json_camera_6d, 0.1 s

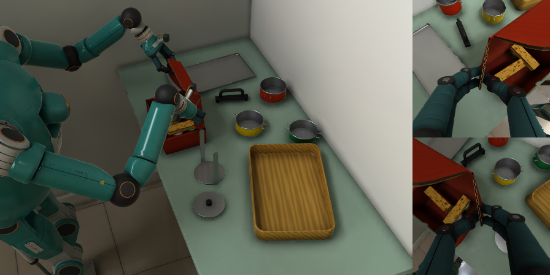R -37 -68 1764, 33 22 92, 84 37 -39, 0, tips 0 -8 145, 12 7 146, -12 9 146. L -128 -247 1940, 56 70 45, -34 69 -64, 0, tips 0 7 145, 12 -7 146, -12 -9 146. Base. Camera 2151, -2 -70 -71
{"right": {"position": [-0.037, -0.068, 1.764], "rotation": [0.422, -0.905, 0.064, 0.845, 0.366, -0.391], "gripper": 0.000, "thumb": [0.000, -0.008, 0.145], "index": [0.012, 0.007, 0.146], "middle": [-0.012, 0.009, 0.146]}, "left": {"position": [-0.128, -0.247, 1.940], "rotation": [0.755, -0.205, -0.623, -0.344, 0.685, -0.642], "gripper": 0.000, "thumb": [0.000, 0.007, 0.145], "index": [0.012, -0.007, 0.146], "middle": [-0.012, -0.009, 0.146]}, "base": [0.000, 0.000, 0.000]}

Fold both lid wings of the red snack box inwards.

{"right": {"position": [-0.043, -0.072, 1.770], "rotation": [0.530, -0.848, -0.003, 0.768, 0.482, -0.421], "gripper": 0.000, "thumb": [0.000, 0.002, 0.140], "index": [0.012, -0.001, 0.143], "middle": [-0.012, -0.001, 0.143]}, "left": {"position": [-0.128, -0.239, 1.934], "rotation": [0.786, -0.311, -0.534, -0.221, 0.666, -0.713], "gripper": 0.000, "thumb": [0.000, -0.003, 0.141], "index": [0.012, 0.001, 0.143], "middle": [-0.012, 0.001, 0.142]}, "base": [0.000, 0.000, 0.001]}
